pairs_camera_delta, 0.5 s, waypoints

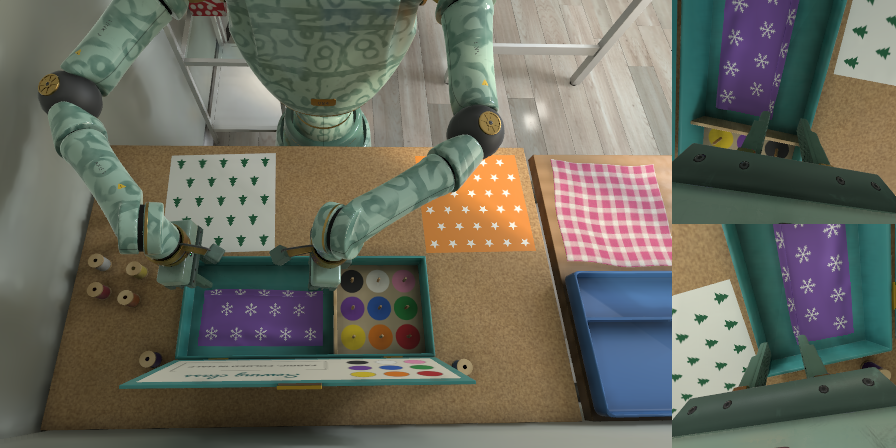R -253 93 774, 17 42 89, 1 90 -43, 39. L -43 96 779, -24 42 88, 0 -90 43, 39. Base. Camera 842, 3 -37 -93

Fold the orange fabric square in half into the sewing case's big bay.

R: position x=+8 y=-31 z=-34 rotation rx=+1.2 ry=+0.0 rz=+0.1 grip=-1 | L: position x=+9 y=-31 z=-33 rotation rx=+1.6 ry=-0.1 rz=+0.0 grip=-1 | base forward=+0 left=+0 turn_left=+0.0
